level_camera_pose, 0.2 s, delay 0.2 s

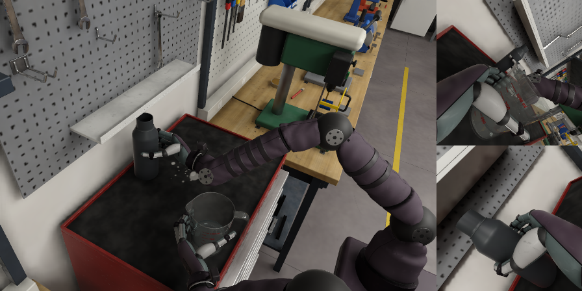R -151 702 796, -99 0 -15, -15 -1 99, 73, tips 16 -2 140, 21 85 141, 4 86 140, -13 86 136, -27 86 121. L 66 741 543, 45 1 89, 89 0 -45, 114, tips 15 26 137, 21 -105 140, 4 -104 140, -13 -103 136, -28 -102 121. Camera 826, 8 65 76, 99 -12 0
R462675449401500485485499599073t500500500i500500500m500500500r500500500l500500500 L517685386545501589589500455114t500500500i500500500m500500500r500500500l500500500

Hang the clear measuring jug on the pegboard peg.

R462675449401500485485499599055t500531498i499483498m500491499r500496499l500497500 L517685386545501589589499455094t500469507i500518501m500509500r501503500l500503501
